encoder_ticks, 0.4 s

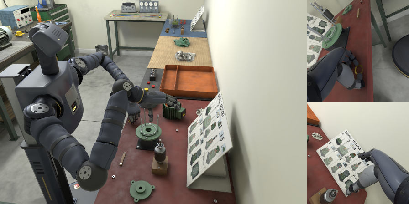R joints 74 44 -48 123 52 -86 42, 540 -129 310, 34 6 -94, 87 35 34, 96, tips 15 -12 123, 21 106 124, 4 106 125, -13 107 122, -28 104 102. L joints 46 77 -74 127 83 -39 -29, 357 212 -3, 0 -2 -100, -32 95 -2, 16, tips 16 -21 107, 18 -61 108, 6 -44 67, -9 -40 60, -21 -39 54. Torso joints 695. Base. Camera 512 -932 873, -1 84 -54, 100 1 -1
2893,2548,1504,3451,2637,1073,2529,96,15,-12,123,21,106,124,4,106,125,-13,107,122,-28,104,102,2567,2920,1201,3491,2996,1602,1713,16,16,-21,107,18,-61,108,6,-44,67,-9,-40,60,-21,-39,54,695,0,0,2048

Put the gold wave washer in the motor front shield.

2893,2548,1504,3451,2637,1073,2529,96,15,-12,123,21,106,124,4,106,125,-13,107,122,-28,104,102,2586,2934,1220,3512,3019,1578,1720,2,16,-23,106,18,-56,106,6,-45,64,-10,-41,58,-21,-41,52,695,0,0,2048
